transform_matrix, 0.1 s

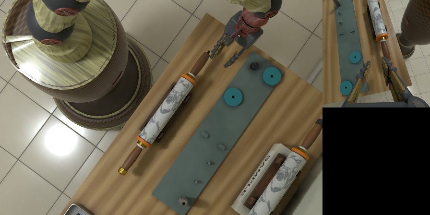R 469 234 120, -4 -40 -91, -98 21 -5, 36. Base. Camera 467 -99 1352, -6 7 -100, 83 56 -1
matrix: -0.212 -0.977 -0.035 0.469 -0.892 0.208 -0.402 0.234 0.400 -0.054 -0.915 0.120; gripper: 0.036
base: 0.000 0.000 0.000

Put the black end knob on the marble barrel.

matrix: -0.299 -0.954 -0.018 0.492 -0.920 0.293 -0.261 0.245 0.255 -0.062 -0.965 0.121
